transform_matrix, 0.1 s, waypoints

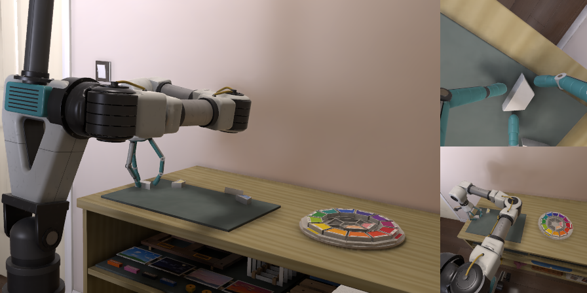R 501 118 28, 14 1 -99, 99 9 14, 49, tips 0 -17 199, 33 19 200, -32 19 200. Base. Camera -776 -1072 494, 80 56 -19, 58 -81 4
matrix: -0.089 0.986 0.140 0.501 0.996 0.088 0.012 0.118 0.000 0.141 -0.990 0.028; gripper: 0.049; thumb: 0.000 -0.017 0.199; index: 0.033 0.019 0.200; middle: -0.032 0.019 0.200
base: 0.000 0.000 0.000

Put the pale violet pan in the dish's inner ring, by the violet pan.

matrix: -0.089 0.986 0.141 0.502 0.996 0.088 0.012 0.119 0.000 0.142 -0.990 0.021; gripper: 0.050; thumb: 0.000 -0.019 0.201
base: 0.000 -0.001 0.000
